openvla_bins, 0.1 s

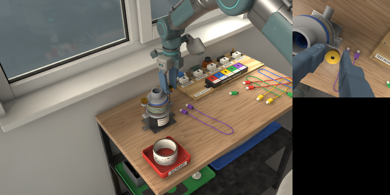R 103 -47 1085, 8 79 61, 68 -49 55, 31. Camera 783, -8 -79 -61

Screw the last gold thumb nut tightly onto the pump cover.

126 128 128 125 97 104 88
